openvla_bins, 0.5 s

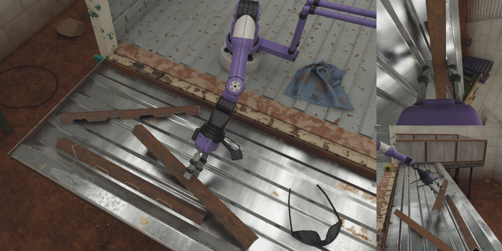R 12 130 919, -41 87 27, -53 1 -85, 30. Camera 901, 0 -58 -81

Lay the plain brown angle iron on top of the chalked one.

35 117 143 132 103 87 57
